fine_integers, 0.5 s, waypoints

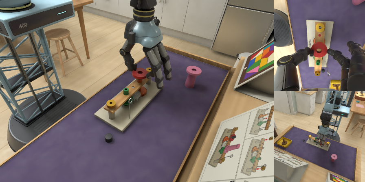R 701 -1 929, 1 -1 -100, 100 -8 1, 51, tips 0 -39 175, 30 95 176, 0 35 178, -30 95 176. Camera 934 -464 1277, -35 67 -65, 87 49 4
70079,-101,92882,22989,21280,21,5101,0,-3907,17545,3034,9455,17635,0,3524,17770,-3034,9469,17583

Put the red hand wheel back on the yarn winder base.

70113,-23,91509,22944,21241,59,3634,0,-3364,17428,3034,9402,17596,0,2680,17570,-3034,9479,17575
